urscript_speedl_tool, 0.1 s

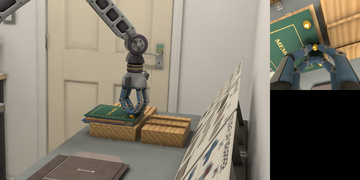R 9 394 1485, 0 100 0, 84 0 -54, 12, tips 19 -13 146, 18 15 146, -18 6 143, -18 -6 143. Camera 1304, 1 21 98, 100 -4 0

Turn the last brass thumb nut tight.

speedl(in_tool([0.006, -0.042, 0.001, 0.00, 0.00, 2.22]), a=5)
rq_move(255)
set_thumb([0.000, 0.000, 0.000])
set_index([0.000, 0.000, 0.000])
set_middle([0.000, 0.000, 0.000])
set_ring([0.000, 0.000, 0.000])
